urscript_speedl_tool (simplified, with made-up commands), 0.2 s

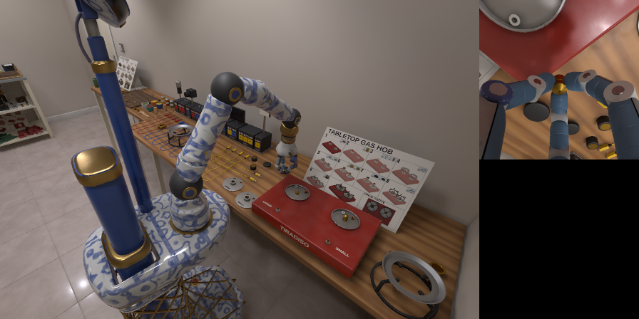R 206 609 831, 1 100 1, -91 1 41, 9, tips 0 -13 146, 12 7 146, -9 6 146. Base. Camera 731, 1 56 83, 100 -1 0

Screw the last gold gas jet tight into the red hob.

speedl(in_tool([0.124, -0.123, 0.008, -0.02, 0.00, -1.33]), a=5)
rq_move(255)
set_thumb([0.000, 0.000, 0.000])
set_index([0.000, 0.000, 0.000])
set_middle([0.000, 0.000, 0.000])
set_base([0.000, 0.000, 0.00])
